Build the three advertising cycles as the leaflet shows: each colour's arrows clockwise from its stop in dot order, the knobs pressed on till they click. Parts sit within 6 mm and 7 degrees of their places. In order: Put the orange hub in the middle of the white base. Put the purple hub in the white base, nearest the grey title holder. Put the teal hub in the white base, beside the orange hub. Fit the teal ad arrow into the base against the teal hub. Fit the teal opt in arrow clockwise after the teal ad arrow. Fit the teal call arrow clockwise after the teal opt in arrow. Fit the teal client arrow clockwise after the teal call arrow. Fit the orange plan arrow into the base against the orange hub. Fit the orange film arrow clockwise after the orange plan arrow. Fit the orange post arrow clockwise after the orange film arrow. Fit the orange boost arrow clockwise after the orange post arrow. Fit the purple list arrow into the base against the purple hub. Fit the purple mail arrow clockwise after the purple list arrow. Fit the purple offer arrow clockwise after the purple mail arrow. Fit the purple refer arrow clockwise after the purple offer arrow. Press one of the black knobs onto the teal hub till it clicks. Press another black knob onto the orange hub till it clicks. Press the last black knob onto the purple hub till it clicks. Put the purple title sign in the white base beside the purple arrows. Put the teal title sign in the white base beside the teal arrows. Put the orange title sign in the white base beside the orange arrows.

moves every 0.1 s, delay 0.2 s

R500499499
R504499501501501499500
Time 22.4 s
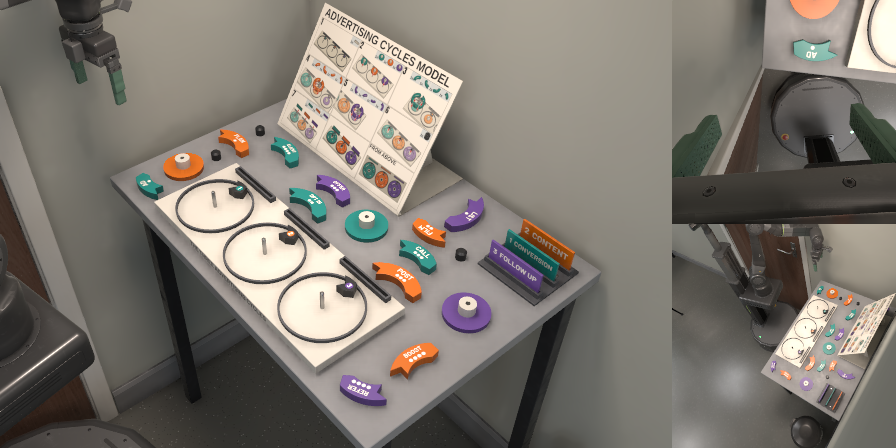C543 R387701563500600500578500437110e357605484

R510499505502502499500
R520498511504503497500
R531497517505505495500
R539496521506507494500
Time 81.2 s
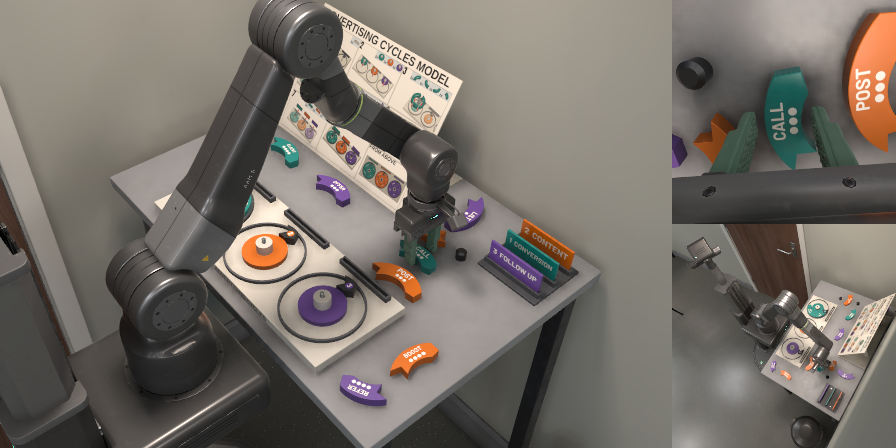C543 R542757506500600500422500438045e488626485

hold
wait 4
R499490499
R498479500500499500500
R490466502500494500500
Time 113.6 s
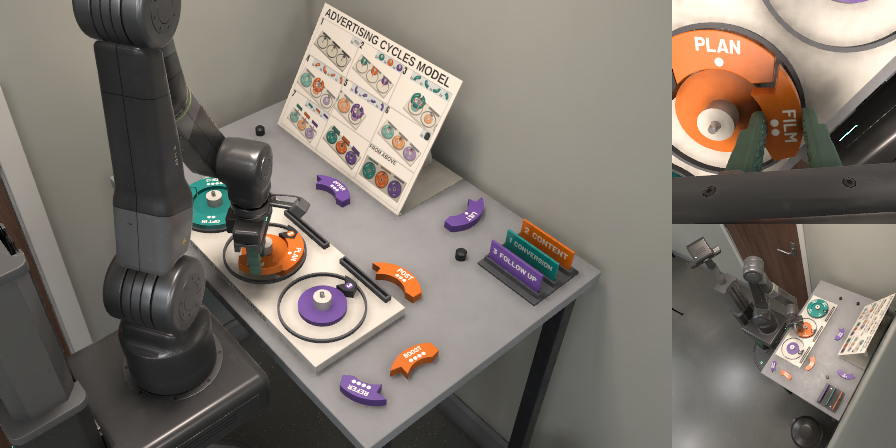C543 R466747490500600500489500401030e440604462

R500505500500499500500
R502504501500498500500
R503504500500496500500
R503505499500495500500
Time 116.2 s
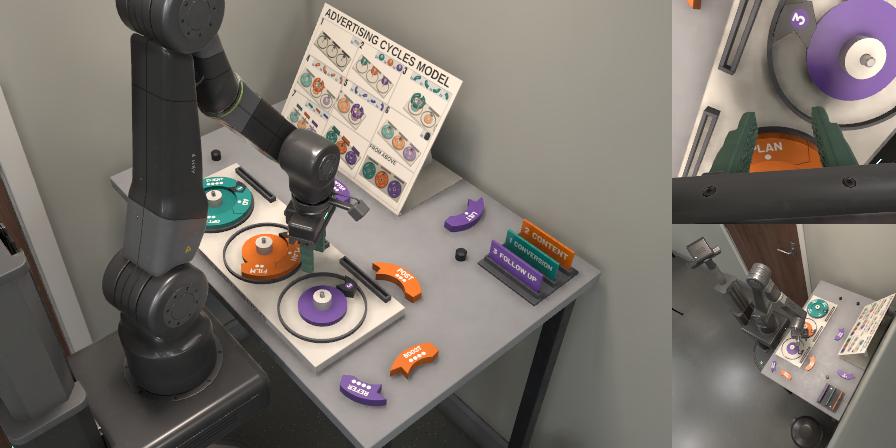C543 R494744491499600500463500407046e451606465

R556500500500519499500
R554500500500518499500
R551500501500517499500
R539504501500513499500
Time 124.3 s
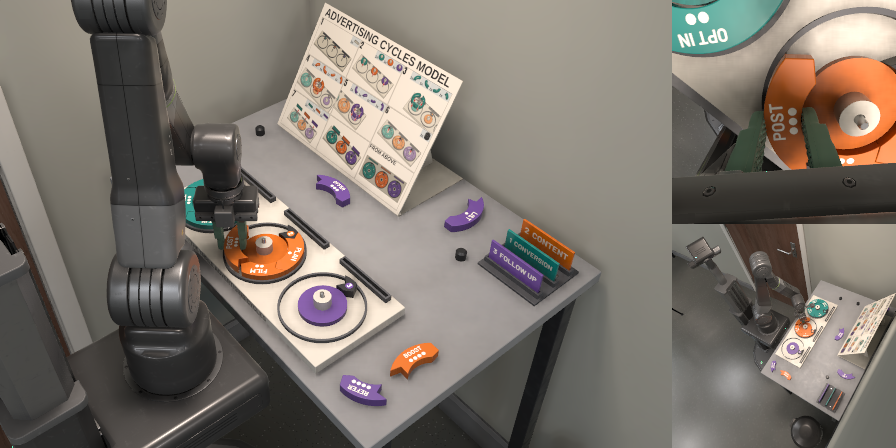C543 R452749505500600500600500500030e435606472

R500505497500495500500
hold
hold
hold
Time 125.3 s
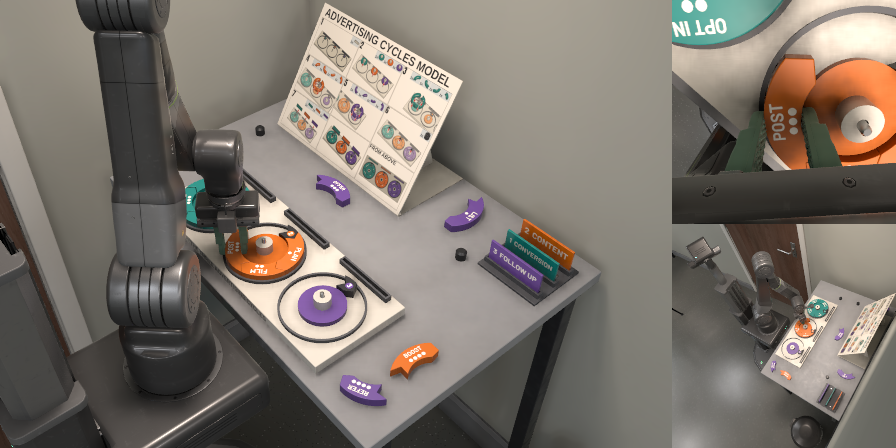C543 R453751504500600501600500505030e435607475

hold
R500496499
R500486499
R504479497500501500504
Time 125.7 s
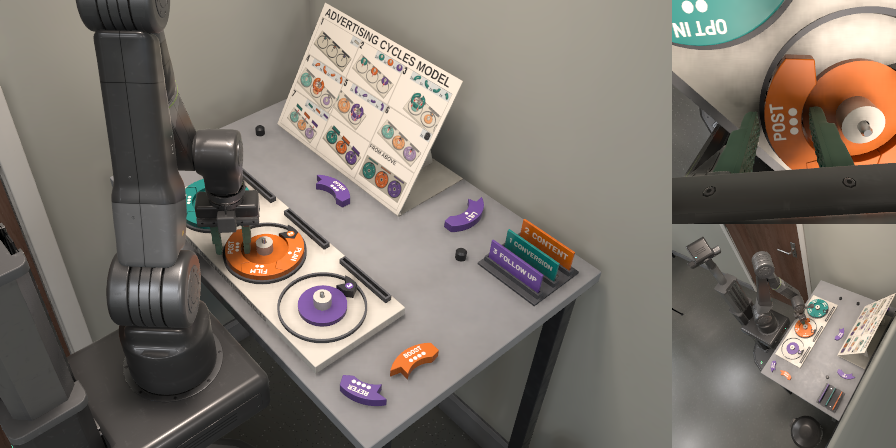C543 R453751504500600500600500505042e435607475

R511476492500504500500
R522481484500508500500
R535490474500512500500
R545498468500516500500
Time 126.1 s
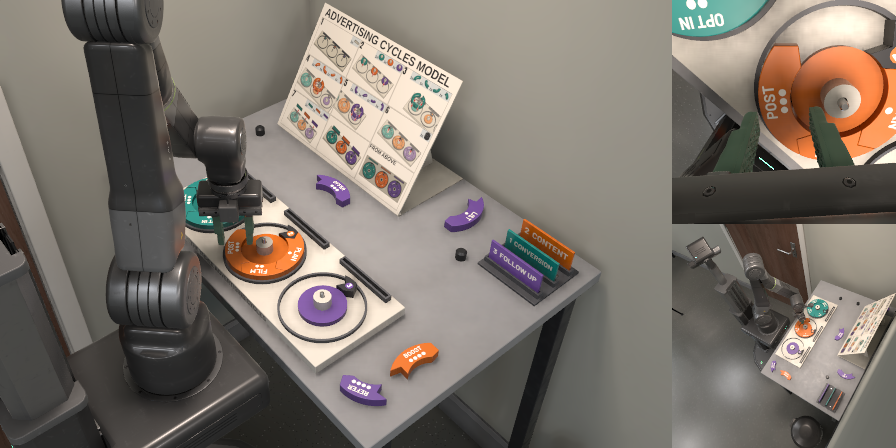C543 R456743502500600500600500501042e435604463

R549501465500518500500
R550500464499519499500
R551500463499519499500
R551501463499518499500
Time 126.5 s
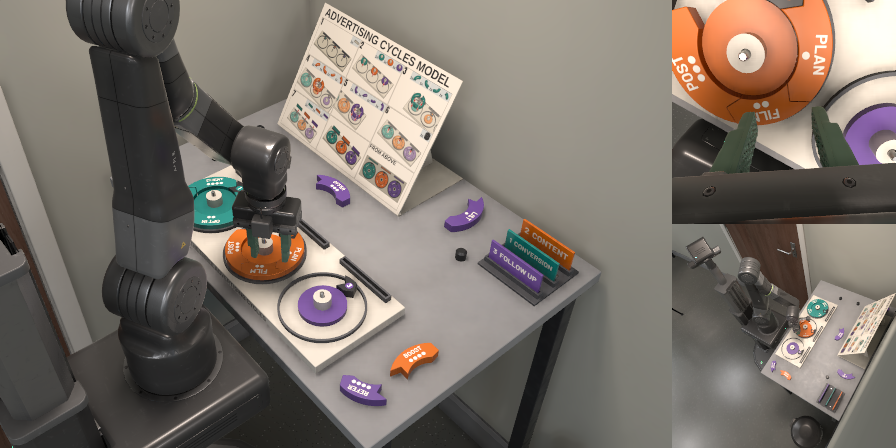C543 R474741488499600501597501478046e440603457

R551501463499518499500
R551500463499519499500
R551500463499519499500
R551501464499518499500
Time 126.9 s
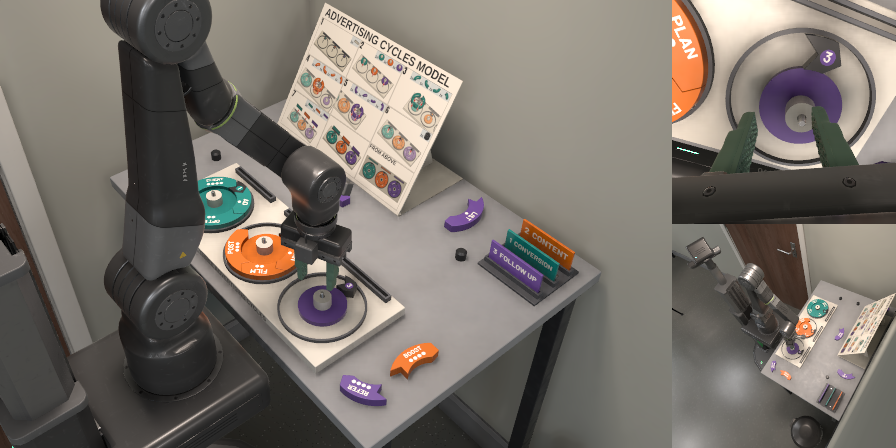C543 R496741473499600501588501452046e449604456

R551501464499518499500
R551503464499519499500
R549507464499518499500
R542510469499515499500
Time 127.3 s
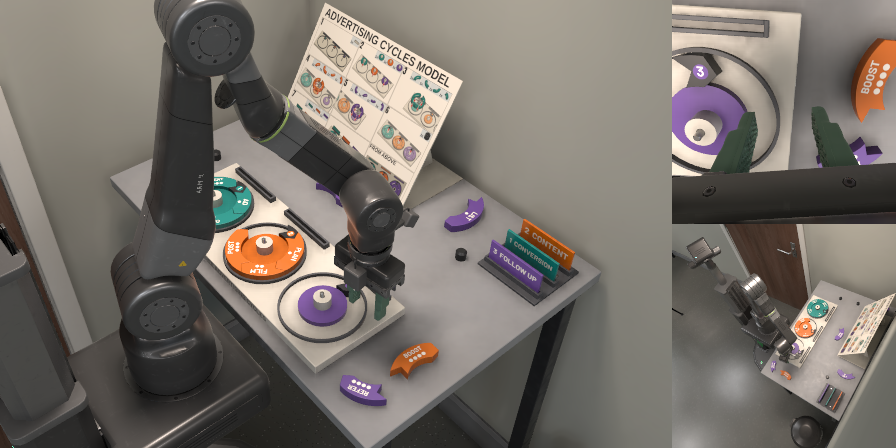C543 R517741458499600501572501430046e463607455

R530511478499511500500
R518509487499507500500
R508505495
hold
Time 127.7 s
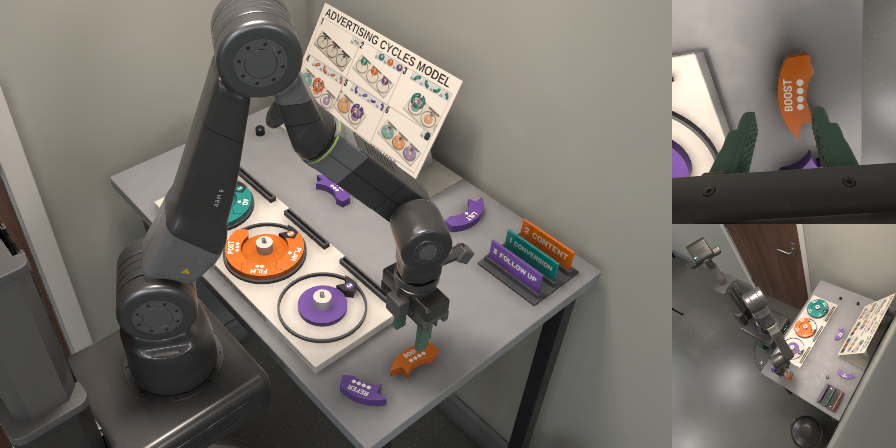C543 R533746446499600501557501418046e478612452

hold
hold
hold
hold
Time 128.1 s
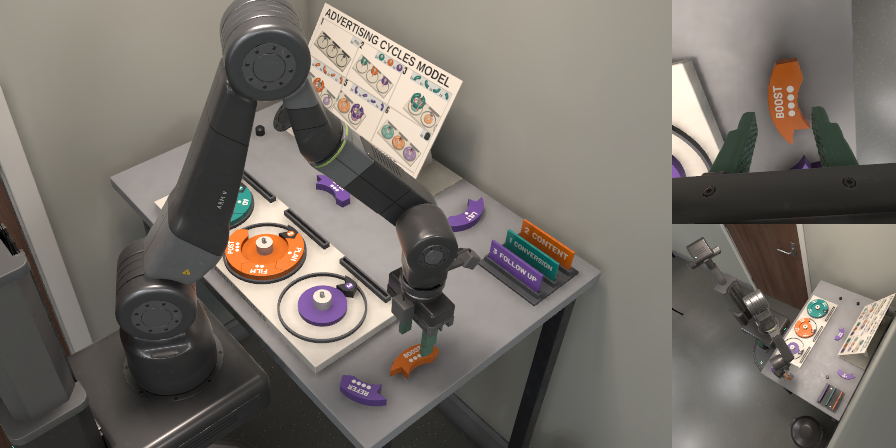C543 R534746446500600500555500417046e480613452

R498499500
hold
R498499500
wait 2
R499506500
R500513500500501500500
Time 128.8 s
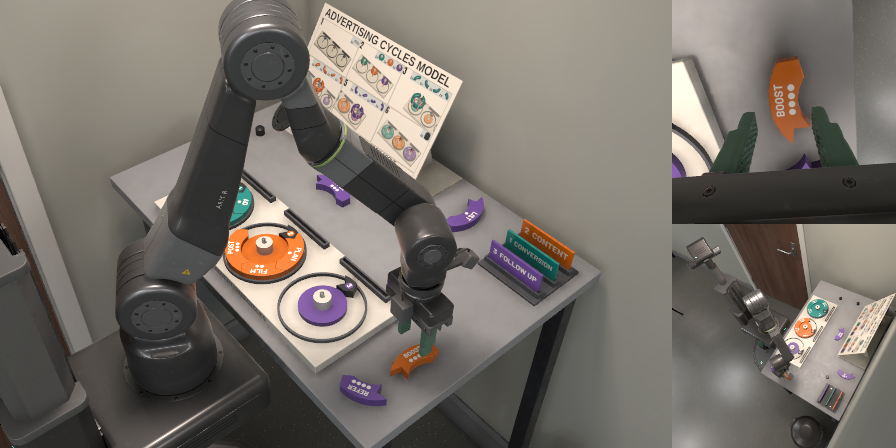C543 R534746446500600500555500417046e480613452

R500518501
R500519501
R499516500
R499512500
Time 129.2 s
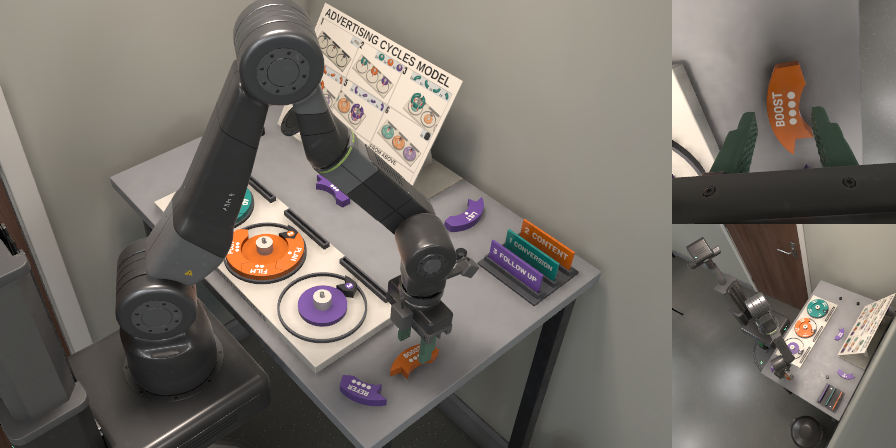C543 R534752446499600500555500416046e484615453

R499507500
R500503500
hold
R499500500
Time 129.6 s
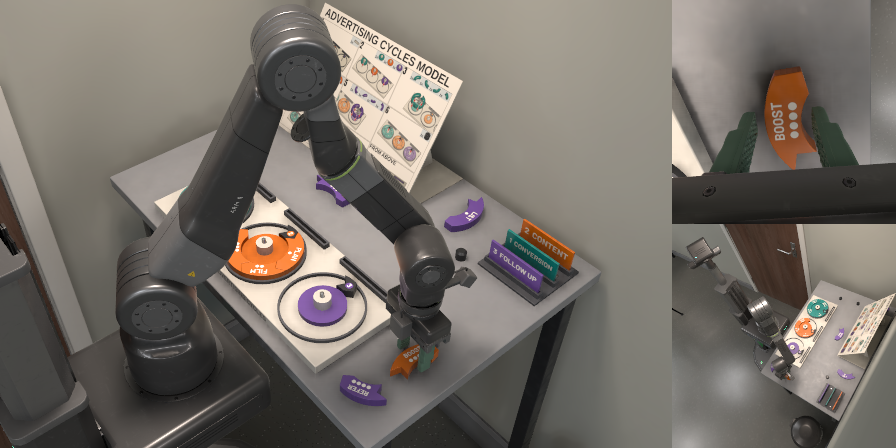C543 R534757446499600500555500416046e489618454

R499500500500500499460
R499500500500500500460
R499499501500500500460
R499499501500500500460
R499499500500500500490
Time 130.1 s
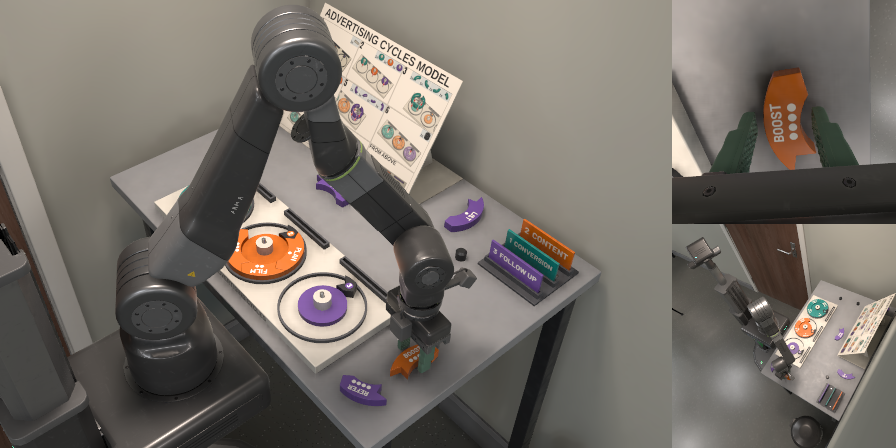C543 R534757446500600500555500416045e489618454

R499499500500500500490
R499500500500500500490
hold
hold
R499499500
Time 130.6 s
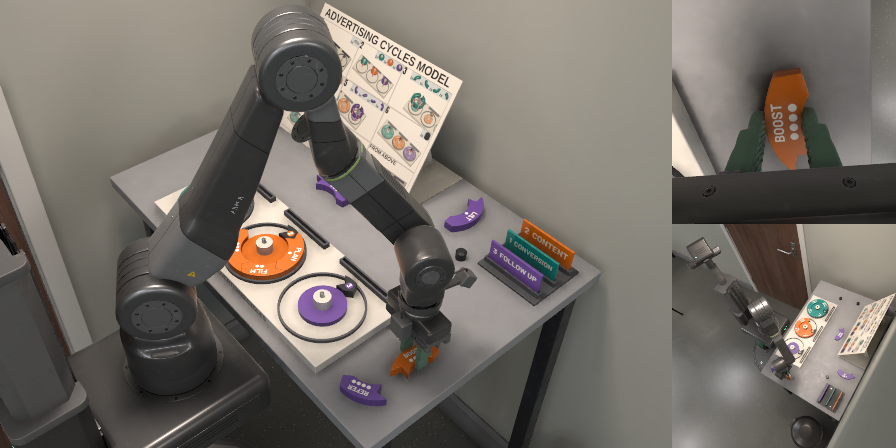C543 R534757446500600500555501416030e489618454

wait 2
R499490500
R498478501
R492465507500502499500
R484460516500504500500
R473467529500506500500
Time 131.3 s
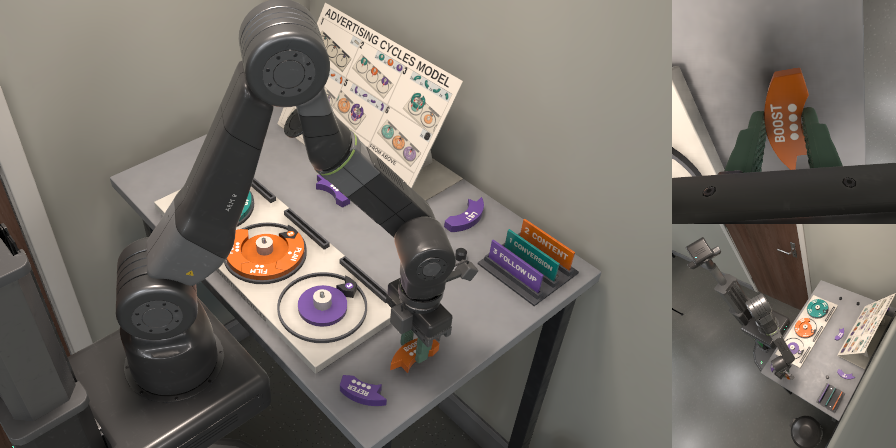C543 R534751446500600500555500416030e486616453

R463480540500508500500
R457491547500510500500
R455497549501510501500
R454500549501510501500
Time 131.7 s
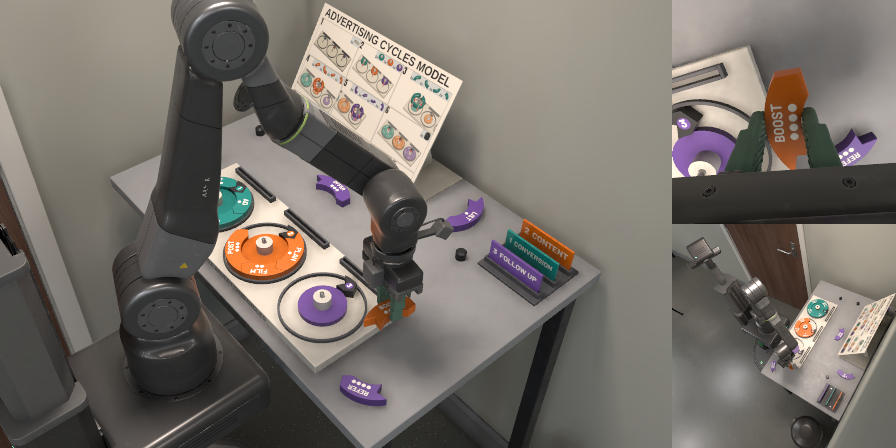C543 R522739460501600500546499411030e467608455

R454500549501510501500
R454500549501511501500
R455500549501511500500
R455501549501510500500
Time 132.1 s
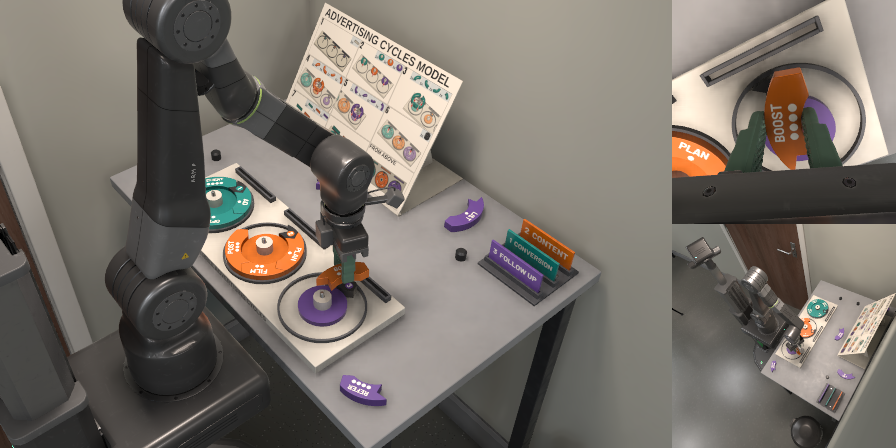C543 R503739481500600499532499405030e454605459

R455500549501510501500
R456500548501510501500
R457500547501510501500
R463500541502509501500
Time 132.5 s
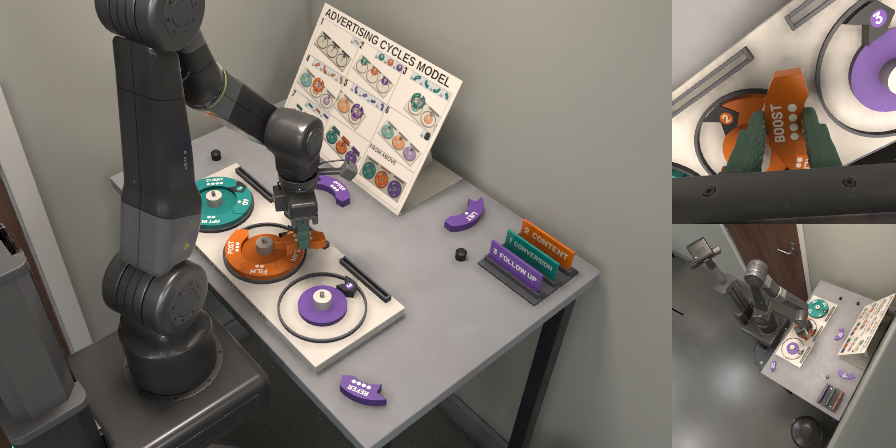C543 R484739501501600499517499401030e446605464

R470502533501507501500
R479508523501505501500
R487514515501503501500
R495514506
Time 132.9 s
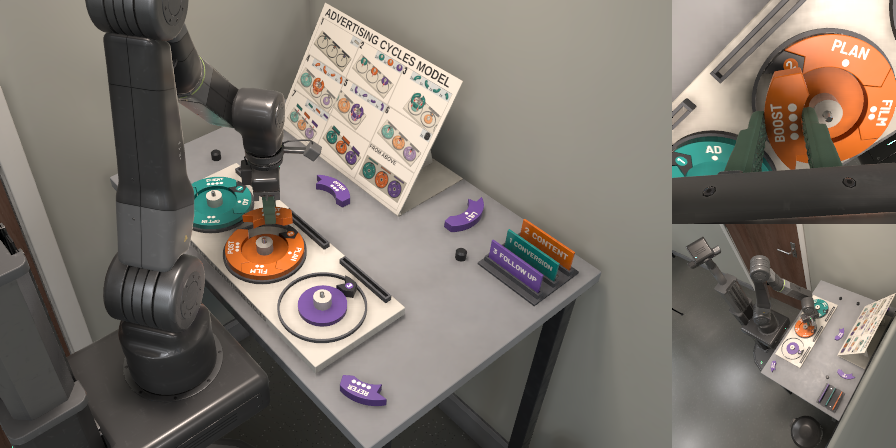C543 R469740517501600500505500400030e441606470

R499511502
R500506499
R500502499
hold
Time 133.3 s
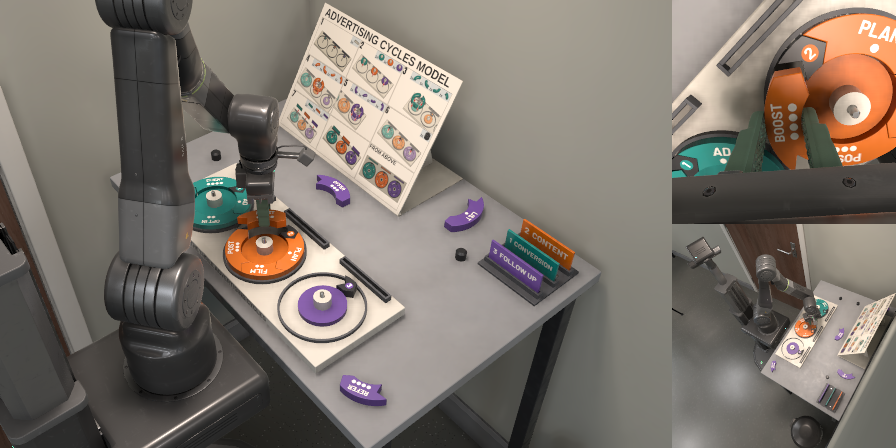C543 R467745520500600501503501400030e441608477

hold
hold
hold
R501500499
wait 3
R500501499
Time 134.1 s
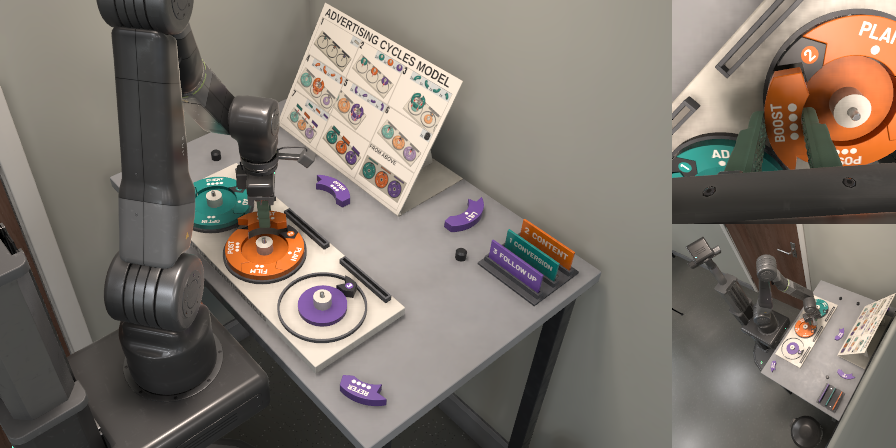C543 R467745520500600501503501400030e441608478

R500503499
R500506499
R500508500
R500508500
R500506500
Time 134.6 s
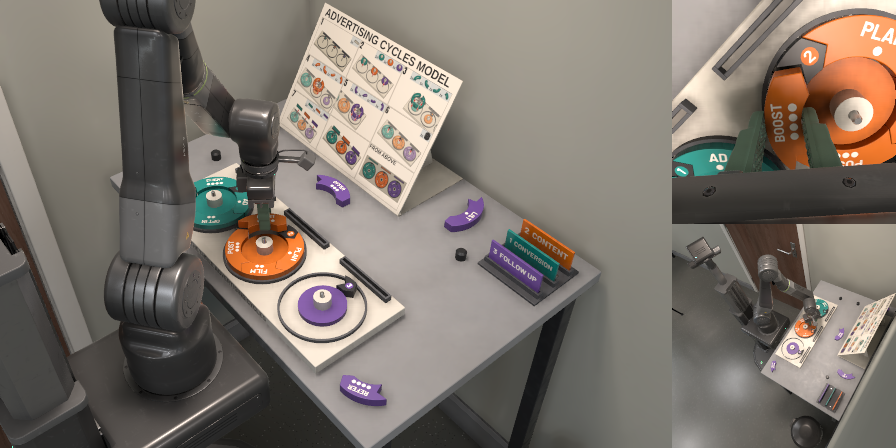C543 R467747519500600501503501400030e442608479

R500504499
R500503499
R500504499
R500505499
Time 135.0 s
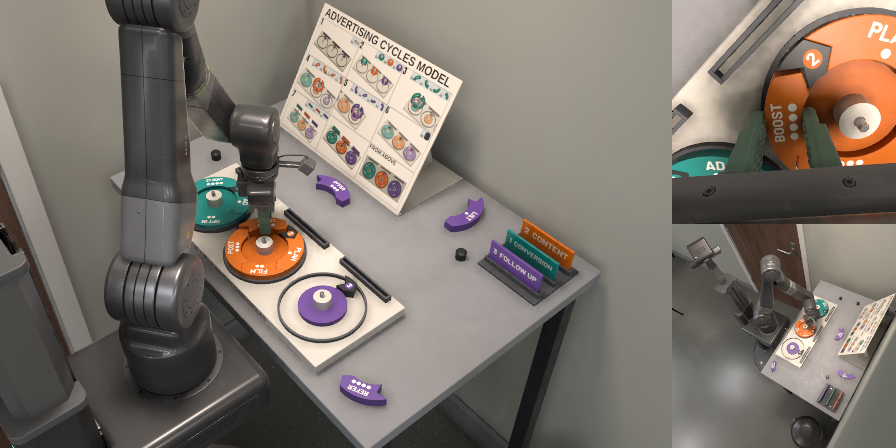C543 R467750520500600501503501400030e442610482

hold
hold
hold
R500500499500500500512
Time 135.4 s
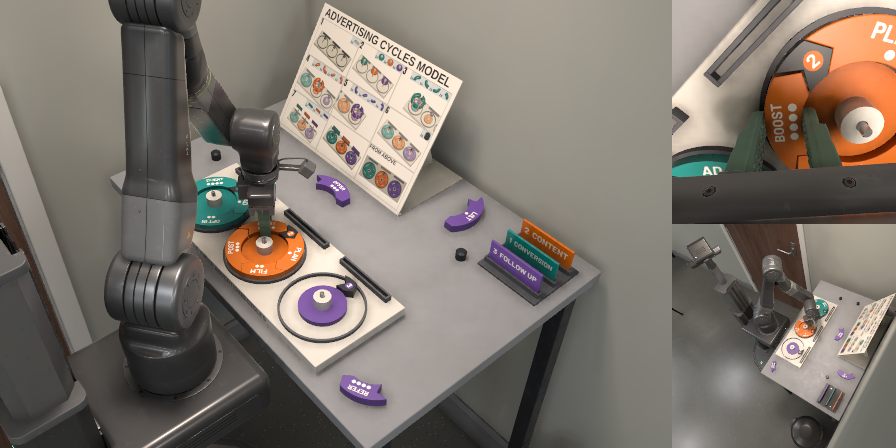C543 R467751520500600501503501400030e443611484

hold
hold
hold
R501495499
R501485499
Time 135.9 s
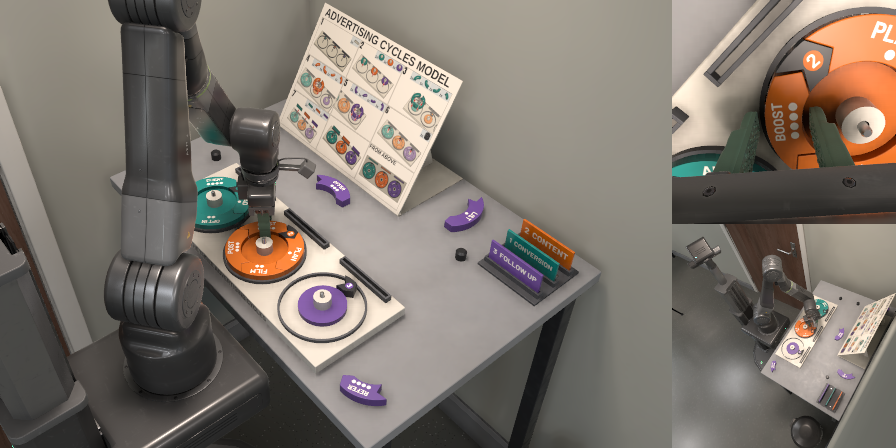C543 R467751520500600501503501400042e443611484

R500480499
R499483500
R505490501500499500504
R514495502500497500500
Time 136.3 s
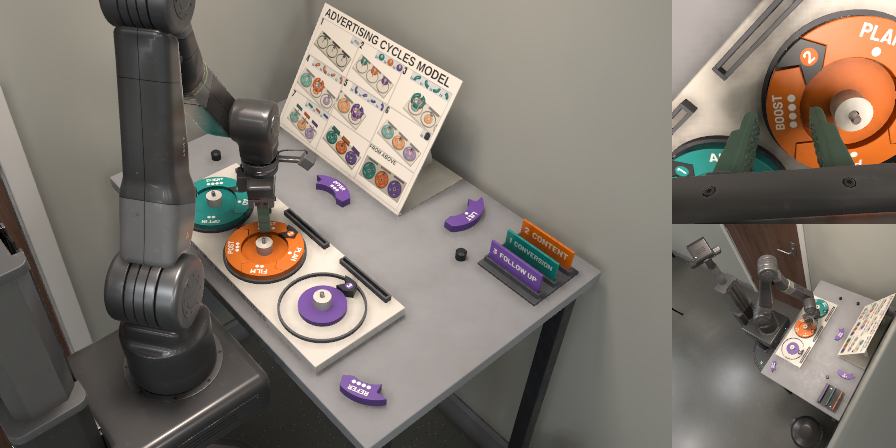C543 R467746519500600501503501400042e442608479

R529499504500494500500
R546500505500491500500
R558500506500488500500
R562500506500487499500
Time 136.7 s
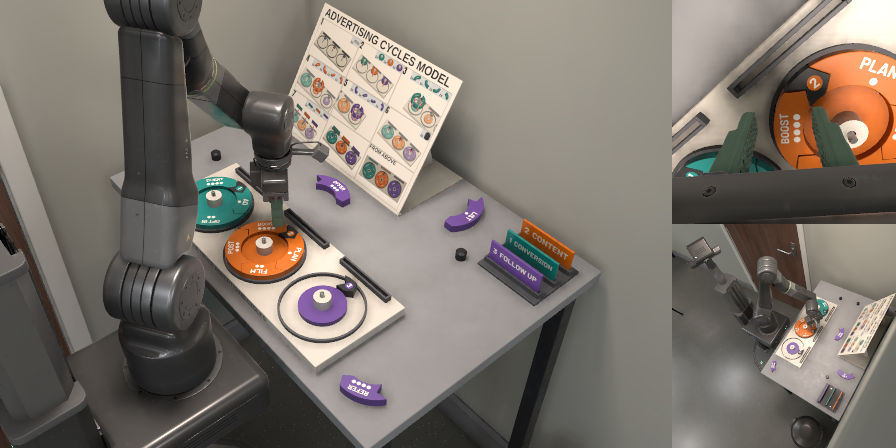C543 R476744521500600501510501400046e444608478

R563500506500486499500
R564499505499486499500
R564499504499486499500
R564500504500486499500
